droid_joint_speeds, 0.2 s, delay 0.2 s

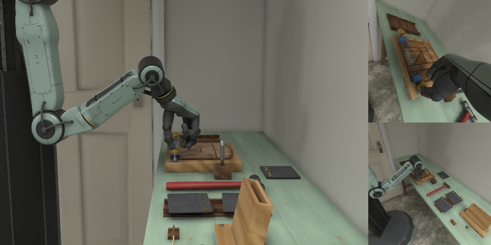R joints -37 -2 127 27 -98 -38, 328 316 906, -1 -1 -100, 8 100 -1, 33, tips 28 33 147, 31 86 150, 8 85 149, -13 48 79. Torso joints 664. Base. Camera 1330 -673 1210, -69 70 -16, 71 70 0

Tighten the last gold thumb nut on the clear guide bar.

[0.00, -0.01, 0.02, 0.00, -0.01, 0.01, 0.78, -0.010, -0.025, 0.009, 0.000, 0.000, 0.000, 0.000, 0.000, 0.000, 0.000, 0.000, 0.000, 0.000, 0.000, 0.000, 0.00]
